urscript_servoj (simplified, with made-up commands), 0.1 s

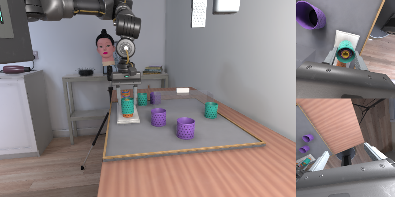R joints 124 11 -118 82 -75 36 158, 574 -136 1134, 0 0 -100, 0 -100 0, 110. L joints 99 50 -122 129 -67 -11 88, 388 324 883, 0 0 -100, -98 -22 0, 50. Torso joints 754. Camera 517 -375 1094, -6 96 -27, 100 6 -1
right: servoj([2.1605, 0.1882, -2.0527, 1.4308, -1.3048, 0.6210, 2.7546])
right: rq_move(0)
left: servoj([1.7231, 0.8641, -2.1213, 2.2505, -1.1638, -0.1905, 1.5371])
left: rq_move(138)
set_torso([0.754])

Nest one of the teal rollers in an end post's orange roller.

right: servoj([2.1608, 0.1897, -2.0522, 1.4327, -1.3048, 0.6205, 2.7552])
left: servoj([1.6806, 0.8609, -2.1250, 2.2265, -1.1426, -0.2264, 1.5148])
left: rq_move(146)
